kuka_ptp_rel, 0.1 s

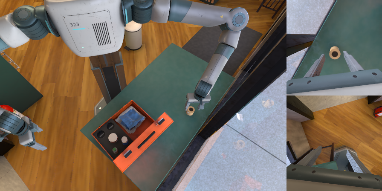R joints 72 73 -102 124 -111 70 -49, 422 -396 183, 0 0 -100, -97 -26 0, 100. L joints 75 76 -123 110 65 -48 34, 380 504 73, -1 1 -100, -19 -98 0, 74. Torso joints 927. Base. Camera 790 96 1103, -48 10 -87, 21 98 -1

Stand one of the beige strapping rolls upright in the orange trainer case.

L: PTP_REL {A1 -0.94, A2 -0.71, A3 -0.02, A4 -0.89, A5 -0.39, A6 0.91, A7 0.39}
